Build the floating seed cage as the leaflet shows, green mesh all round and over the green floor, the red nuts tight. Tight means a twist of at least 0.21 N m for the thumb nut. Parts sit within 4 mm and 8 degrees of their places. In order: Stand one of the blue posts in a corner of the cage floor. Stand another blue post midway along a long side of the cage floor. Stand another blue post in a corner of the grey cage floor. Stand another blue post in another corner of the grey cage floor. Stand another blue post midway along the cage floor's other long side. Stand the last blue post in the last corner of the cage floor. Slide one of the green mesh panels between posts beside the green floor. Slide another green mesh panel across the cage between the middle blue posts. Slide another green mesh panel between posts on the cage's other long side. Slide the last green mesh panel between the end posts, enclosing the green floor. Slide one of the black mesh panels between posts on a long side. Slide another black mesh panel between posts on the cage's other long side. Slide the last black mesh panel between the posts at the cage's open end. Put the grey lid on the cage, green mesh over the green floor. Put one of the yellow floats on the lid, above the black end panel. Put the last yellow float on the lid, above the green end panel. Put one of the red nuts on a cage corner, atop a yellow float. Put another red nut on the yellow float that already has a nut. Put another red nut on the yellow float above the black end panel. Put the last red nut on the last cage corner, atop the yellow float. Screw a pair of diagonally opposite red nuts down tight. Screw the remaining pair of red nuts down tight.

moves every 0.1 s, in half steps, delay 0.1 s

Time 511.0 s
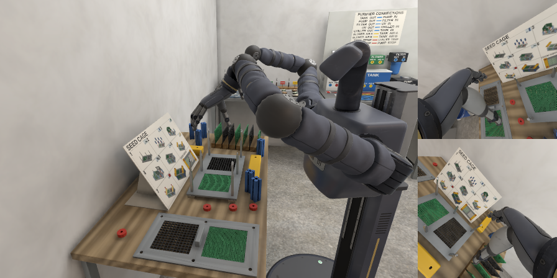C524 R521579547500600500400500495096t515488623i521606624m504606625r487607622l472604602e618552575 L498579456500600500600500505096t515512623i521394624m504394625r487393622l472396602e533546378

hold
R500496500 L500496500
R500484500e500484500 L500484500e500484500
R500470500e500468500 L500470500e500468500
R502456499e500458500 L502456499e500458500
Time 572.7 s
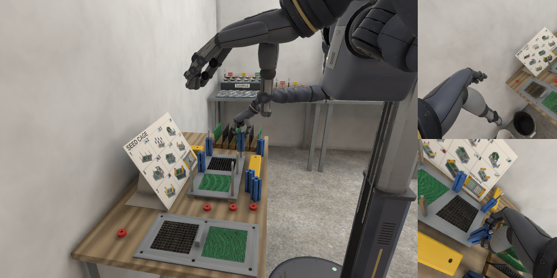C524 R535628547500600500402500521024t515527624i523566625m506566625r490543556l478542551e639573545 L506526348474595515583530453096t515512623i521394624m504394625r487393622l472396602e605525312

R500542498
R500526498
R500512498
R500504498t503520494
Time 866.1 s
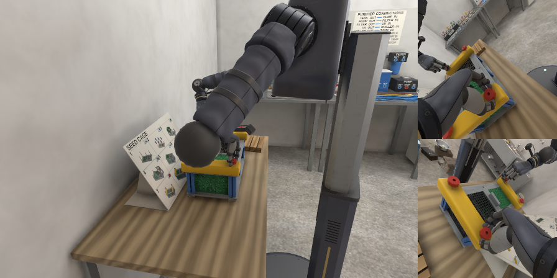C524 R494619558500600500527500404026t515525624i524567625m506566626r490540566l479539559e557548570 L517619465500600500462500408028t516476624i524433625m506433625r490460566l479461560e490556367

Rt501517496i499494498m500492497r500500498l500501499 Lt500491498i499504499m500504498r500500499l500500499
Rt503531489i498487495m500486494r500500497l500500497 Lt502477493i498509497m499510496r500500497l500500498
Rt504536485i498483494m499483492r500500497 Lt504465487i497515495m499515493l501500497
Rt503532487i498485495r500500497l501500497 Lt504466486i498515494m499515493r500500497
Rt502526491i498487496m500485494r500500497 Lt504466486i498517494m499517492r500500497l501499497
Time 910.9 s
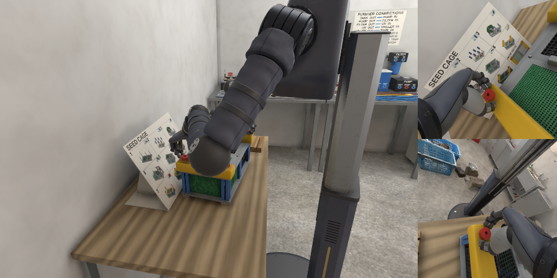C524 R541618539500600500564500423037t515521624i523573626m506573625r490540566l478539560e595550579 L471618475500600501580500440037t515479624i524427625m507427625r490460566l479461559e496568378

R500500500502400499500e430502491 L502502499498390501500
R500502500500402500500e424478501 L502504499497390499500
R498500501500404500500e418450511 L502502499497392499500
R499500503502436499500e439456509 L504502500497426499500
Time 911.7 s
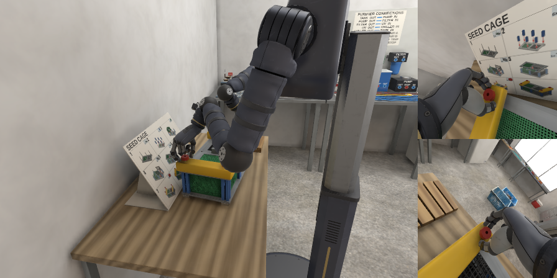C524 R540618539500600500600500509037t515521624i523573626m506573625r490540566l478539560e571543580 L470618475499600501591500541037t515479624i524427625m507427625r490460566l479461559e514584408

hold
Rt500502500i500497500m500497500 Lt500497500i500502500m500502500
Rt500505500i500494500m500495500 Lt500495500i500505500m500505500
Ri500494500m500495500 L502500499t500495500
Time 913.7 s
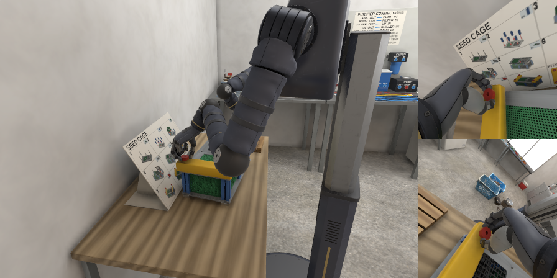C524 R541618539500600500596500471024t514527624i524566625m507566625r491541557l479540552e575543581 L471618475500600500600500501024t515474624i524435625m506435625r490459557l479460552e510582399

R500500500501604502500 L500500500500610500500
R500500500501602502500 L500500500502610499500
R500500500500600500500t504511498m500495499r500501499l500501500 L500500500502608499500t499488497m500505498r499499499l500499499
R500500500498598501500e578470511 L500500500501606497500
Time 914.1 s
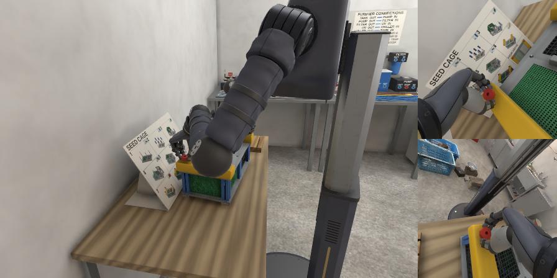C524 R541618539500600501547500412024t514527624i524566625m507566625r490542557l478541551e591541584 L471618475499600499568500427024t515474624i524435625m506435625r490458557l478459551e497569379

R500500500498590501500 L500500500501598497500
R501500502500578500500 L498500501502584499500e436428502
R503500501501572502500 L498498501502578499500
R502500499501572502500 L497500499500576500500
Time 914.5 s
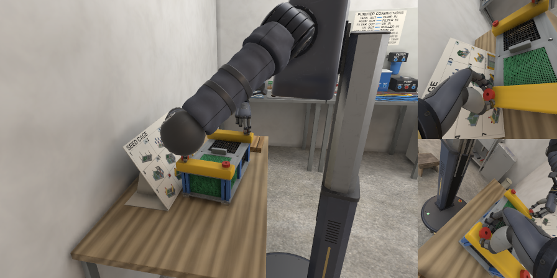C524 R540618539501600500484500401024t515527624i524566625m507565625r490542556l478542551e606535586 L471618475500600499506499400024t514474624i524436625m506434625r490458556l478458551e483552374

R502500499500572500500 L497500499500576500500
R503502501500572500500 L498498501500578500500
R502502499500566500500 L498498501502572499500
R502500499500558500500e532492492 L499498503502566499500
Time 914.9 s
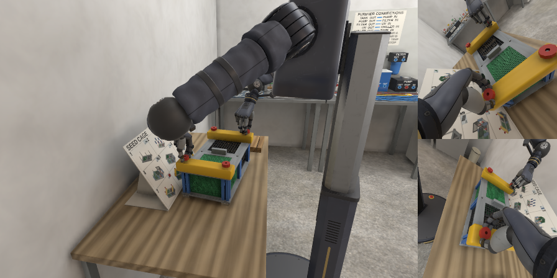C524 R540618539501600500435500424024t515527624i524566625m507566626r490542556l478542551e615530585 L471618475499600500451499413024t515474624i524435625m506434625r490458556l478458551e475547381

R502500499500556500500e537508485 L499498503500564500500
R501502497500558500500 L499498503498562501500
R501502497500560500500e535526477 L499498503498564501500
R501500497500560500500 L499498503498566501500
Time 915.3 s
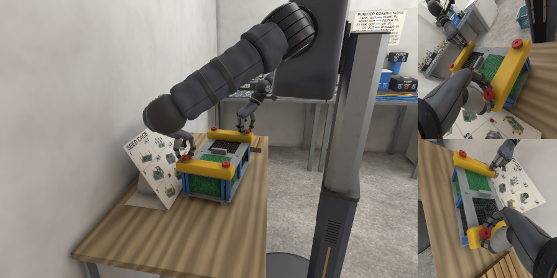C524 R540618539501600500409500459024t515527624i524566625m507565625r490542556l478542551e623530583 L471618475500600500416500445024t515474624i524435625m506434625r490458556l478458551e472547391

R501500497502564499500 L499500503498568501500
R501502497502580499500 L499500503498584501500
R499500498501596502500 L502500504498602501500e487482597
R499500498501604502500 L502500504498610501500
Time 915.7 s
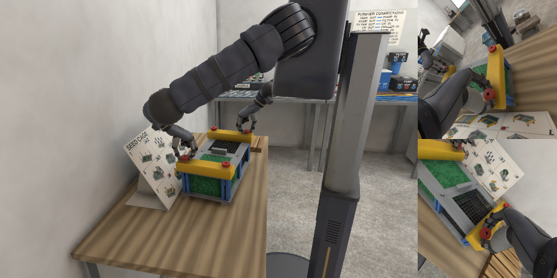C524 R540618539501600500401501512024t514527624i524566625m507566626r490542556l478542551e630539575 L471618475500600501400500501024t515474624i524435625m506434625r490458556l478458551e470547406

R500500500502606499500 L502500504498612501500e496476588
R500500500502606499500 L501500502498612501500
R499500498502604499500 L501500502498612501500
R499500498501604497500 L502500504498612501500e503478548
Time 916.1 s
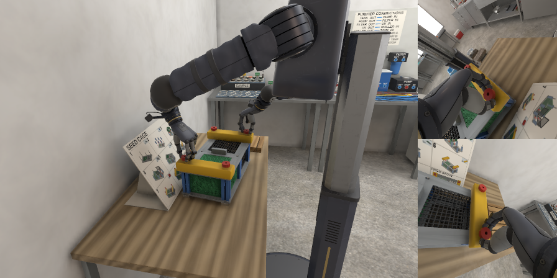C524 R541618540499600500438500579024t515526624i524565625m507565625r490542556l478542551e633564553 L471618475500600501433499574024t515474624i524436625m506435625r490458556l478458551e468542423

R499500498499598498500 L502500504498604501500e495462543
R498500496502562499500 L502500504498566501500
R498500496501522497500
Rt504512497i499494499m499496498r500501500
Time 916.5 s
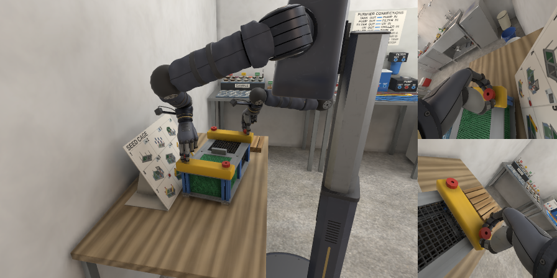C524 R541618539500600500490500600024t514526624i524565625m507565625r490542556l478542551e623581530 L470618475500600500487500599024t515474624i524435625m506435625r490458556l478458551e468536431

hold
hold
hold
R500500500500496500500t502506499i499496499m500498499 L501500502500498500500t499494499i500503500m500503500
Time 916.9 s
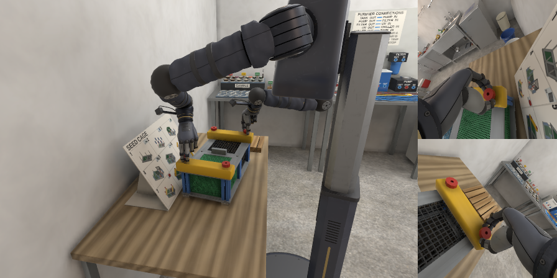C524 R541618539501600500490500600024t515527624i524566626m506565625r490543556l478542551e622581529 L470618475500600500487500599024t515474624i524435625m506434625r490458556l478458551e468536431

R500500500500494500500t500499500i500499500m500499500 L501500502500494500500t501500500i500501500m500501500
R500500500500492500500t500498500i500501500m500501500 L503500501500490500500t500502500i500499500m500499500
R499500498500482500500t500497500i500503500m500503500 L501500502500484500500t500503500i500497500m500497500
R500500500500448500500t500497500i500504500m500504500e538462564 L501500502501452502500t500504500i500496500m500496500e501506493
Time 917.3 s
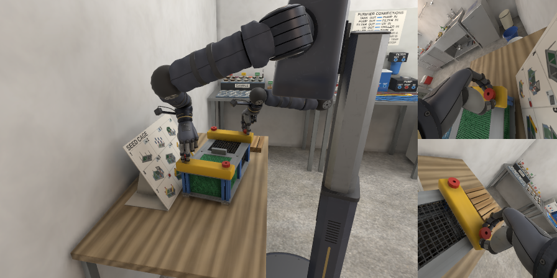C524 R541618539501600500485500599027t515525624i524568626m506566625r490543556l478542551e623581531 L471618475500600500481500598027t516475624i524434626m506433626r490458556l478458551e468536431

R500500500498412501500t500496500i500506500m500506500r500499502l500499501 L501500502501418502500t500504500i499494500m500495500r500501502l500501501
R500502500498394501500r500500504l500500503 L500500500500402500500r501503503l501503503
R500500500500392500500i500502499r500499504l500499504e534380635 L500500500499400498500t499501500r500501506l501502506e497516454
R502498499500392500500 L499500498500400500500i500499500r500501504l501502505
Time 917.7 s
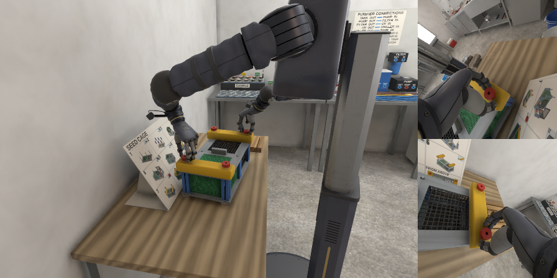C524 R540618539500600500428500569037t515521624i524574626m506573625r490542559l478541553e632567550 L471618475500600500428500570037t516479624i523428626m506428626r490460559l478460553e468539427

R501498497498392501500m501500500r500497504l501497504 L496500497500402500500l500500502
R501500497497400499500r500498504l501498503 L498500496502410499500r500500502l500500502e496510428
R500500500497408499500l501499503 L499500498503418501500r500500502
R501498502498420501500r500500502 L500498500500426500500r500500502
